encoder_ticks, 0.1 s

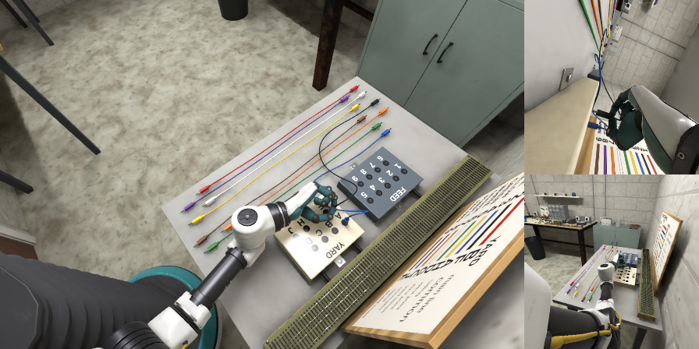R joints 17 19 58 -82 -31 33, 568 -501 81, 21 -94 -26, 97 17 17, 0, tips 15 40 106, 20 55 109, 7 45 63, -10 43 56, -22 42 51. Torso joints 428. Base. Camera 293 -470 694, 40 25 -88, 45 -89 -5
2238,2261,2711,1118,1692,2421,0,15,40,106,20,55,109,7,45,63,-10,43,56,-22,42,51,428,0,0,2048

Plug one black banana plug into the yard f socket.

2240,2252,2689,1097,1694,2437,0,19,51,100,21,41,101,7,45,63,-10,44,55,-21,42,51,428,0,0,2048
